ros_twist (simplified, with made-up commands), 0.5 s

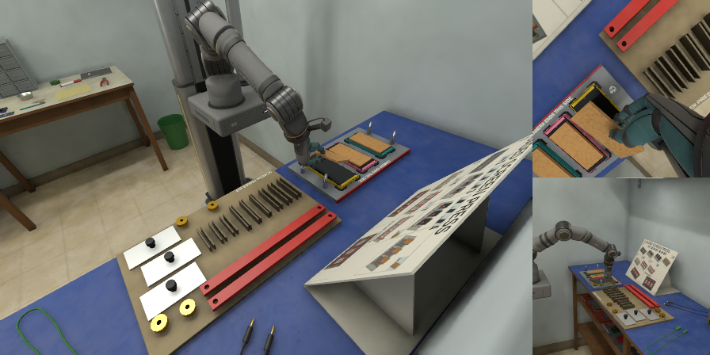R 550 22 868, -1 88 -48, 0 -48 -88, 2, tips 13 31 104, 21 44 106, 6 46 105. Base. Camera 945 -419 1288, -64 41 -64, 60 80 -9

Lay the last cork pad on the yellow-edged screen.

twist: {linear: {x: 0.000, y: 0.015, z: -0.024}, angular: {x: 0.01, y: 0.01, z: 0.01}}
gripper: {position: 0.000}
thumb: {thumb_x: 0.000, thumb_y: 0.000, thumb_z: 0.000}
index: {index_x: 0.000, index_y: 0.000, index_z: 0.000}
middle: {middle_x: 0.000, middle_y: 0.000, middle_z: 0.000}
cmd_vel: {linear: {x: 0.000, y: 0.000}, angular: {z: 0.000}}
